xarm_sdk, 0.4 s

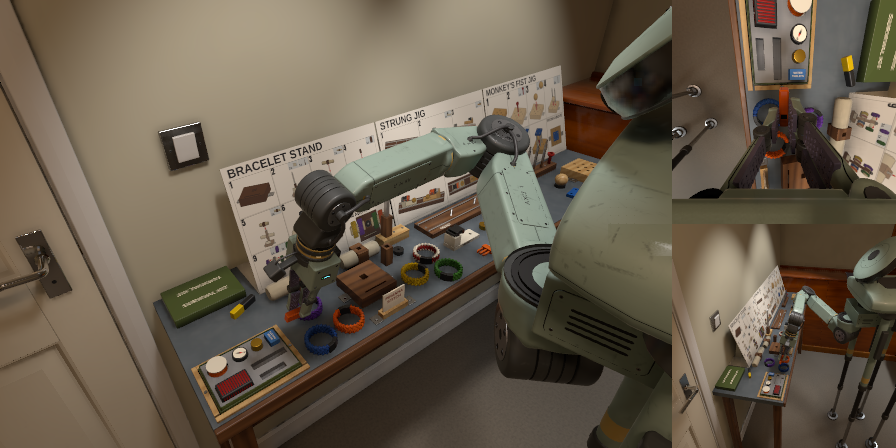R 603 92 941, 27 6 -96, 94 -23 25, 11. Base. Camera 162 450 1474, 58 -61 -54, -74 -66 -5
arm.set_servo_cartesian([602.9, 92.3, 940.8, 165.3, -6.6, 77.9])
arm.set_gripper_position(81)
base.move(0.0, 0.0, 0.0)

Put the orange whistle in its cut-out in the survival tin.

arm.set_servo_cartesian([607.1, 168.3, 904.4, 176.8, -2.1, 76.9])
arm.set_gripper_position(49)
